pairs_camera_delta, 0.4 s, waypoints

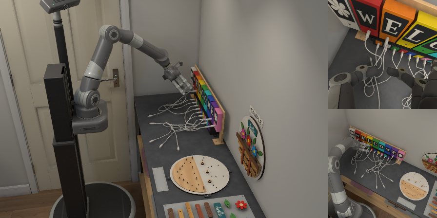R 113 -152 2485, 48 69 54, 41 37 -83, 20, tips 0 -23 157, 30 125 156, 0 21 160, -30 122 159. Base. Camera 2144, -1 -86 -50

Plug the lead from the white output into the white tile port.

position x=-46 y=+5 z=-22 rotation rx=-2.7 ry=-24.6 rz=-9.9 grip=+1 thumb thumb_x=+0 thumb_y=+0 thumb_z=+0 index index_x=+0 index_y=+0 index_z=+0 middle middle_x=+0 middle_y=+0 middle_z=+0 ring ring_x=+0 ring_y=+4 ring_z=-4
